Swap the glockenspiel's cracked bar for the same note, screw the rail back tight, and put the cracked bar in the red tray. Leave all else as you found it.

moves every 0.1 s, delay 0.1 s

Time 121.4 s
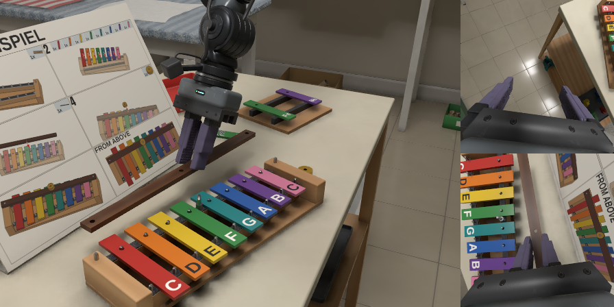C528 R491607434474591467423501563021e535511518 L592584362461591483451495587094e667484328

R515494466500504500500
R513498473500504500500
R509500482
R505500489500501500500
R501500496
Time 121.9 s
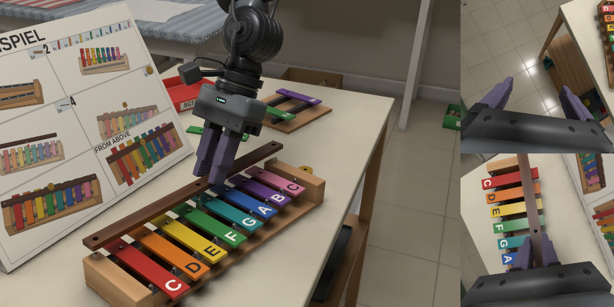C528 R498604419472591469427500568021e535515509 L592584362461591483451495587094e667484328

R500500499
hold
hold
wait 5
R500502500500501501500
R499504500
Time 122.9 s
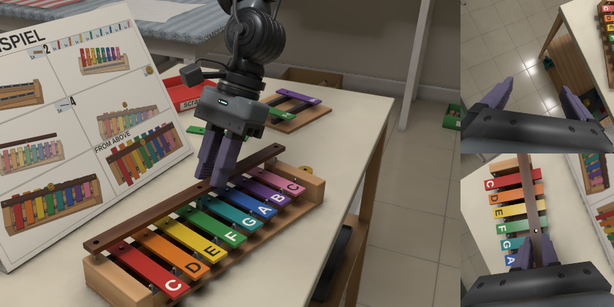C528 R498604418471591469427500568021e535515509 L592584362461591483451495587094e667484328

R500505499
R499504499
R500505500
R500506500
R500506500
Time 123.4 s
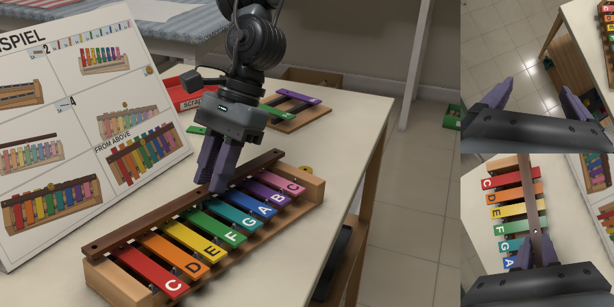C528 R497607418471591469428500569021e536516508 L592584362461591483451495587094e667484328

R500506500
R500504500
R500502500
R500501500
hold
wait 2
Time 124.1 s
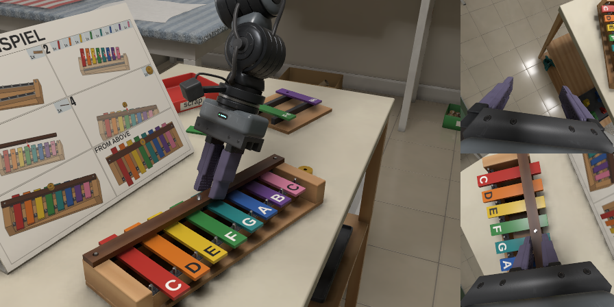C528 R497609418471591469428500569021e536517507 L592584362461591483451495587094e667484328

hold
hold
hold
R500501500500501500517
hold
R500501500500500500500
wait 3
R500499500
R501497500
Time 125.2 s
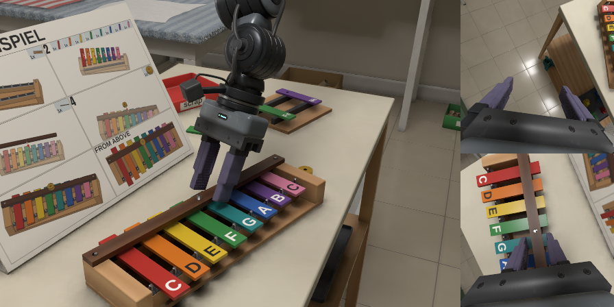C528 R497610418471591469428500569038e536517507 L592584362461591483451495587094e667484328

R500494500
R500493500
R502493502501500500506
R505493506502499499500
R512495511503498498500
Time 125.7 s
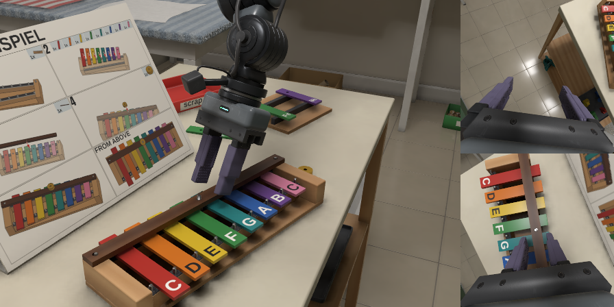C528 R499606419471591470427499569038e536516509 L592584362461591483451495587094e667484328

R521498519505498496500
R531501527508497494500
R538501534510495493500
R544501539511494492500
R548502543512494491500
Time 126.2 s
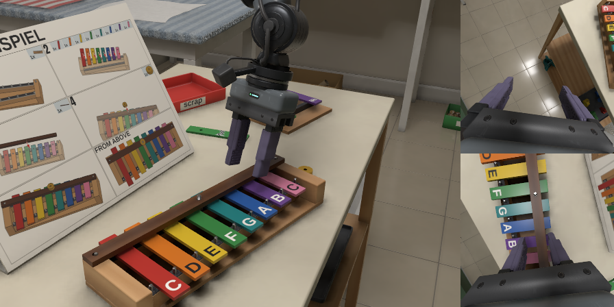C528 R514606432481596481423498564044e536513515 L592584362461591483451495587094e667484328

R547503542512494490500
R541504537510495491500
R533506530508496493500
R526510523506497494500
R517513514504498496500
